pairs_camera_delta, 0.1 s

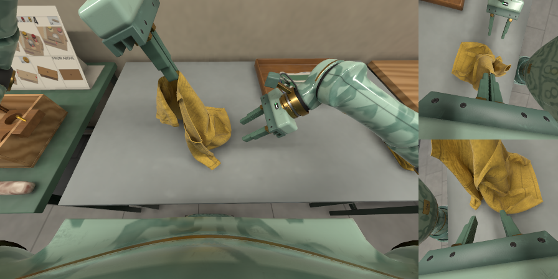R 109 -30 412, -64 38 67, 0 -87 50, 51. L -71 -125 257, 34 43 83, 1 89 -46, 2. Base. Head 0 60. Camera 1272, 0 -50 -87

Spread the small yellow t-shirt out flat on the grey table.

R: position x=-3 y=+2 z=-1 rotation rx=+0.0 ry=-0.7 rz=+0.4 | L: position x=+0 y=+0 z=+0 grip=+1 | base forward=+0 left=+0 turn_left=+0.0
